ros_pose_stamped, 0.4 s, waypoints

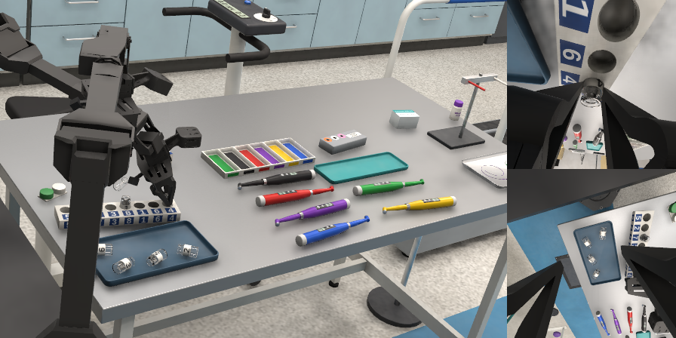R 266 -110 257, 0 -2 -100, 0 100 -2, 66. L 490 13 39, 43 -9 -90, 22 98 0, 21. Camera -308 -1222 930, 56 68 -47, 82 -55 17
right_pose: {position: {x: 0.2656, y: -0.1103, z: 0.2567}, orientation: {x: -0.001, y: 1.000, z: -0.008, w: 0.002}}
right_gripper: {position: 0.0660}
left_pose: {position: {x: 0.4903, y: 0.0135, z: 0.0389}, orientation: {x: 0.107, y: 0.968, z: -0.023, w: 0.227}}
left_gripper: {position: 0.0211}

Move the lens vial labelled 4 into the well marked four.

right_pose: {position: {x: 0.2657, y: -0.1103, z: 0.2565}, orientation: {x: -0.001, y: 1.000, z: -0.007, w: 0.002}}
left_pose: {position: {x: 0.4909, y: 0.0142, z: 0.0381}, orientation: {x: 0.104, y: 0.968, z: -0.022, w: 0.227}}
left_gripper: {position: 0.0419}
